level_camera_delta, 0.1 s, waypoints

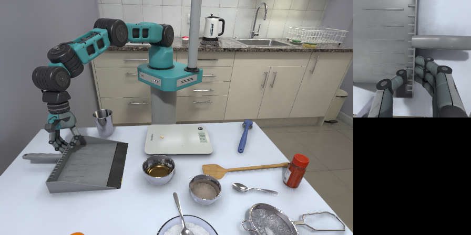R -351 423 529, 4 99 -13, -98 1 -19, 2, tips 0 -6 121, 19 12 123, 0 11 123, -19 9 122. Camera 465, 1 50 87, 100 -3 0

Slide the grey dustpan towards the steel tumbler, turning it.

R515477502500501500518t500487500i500509500m500509500r500509500
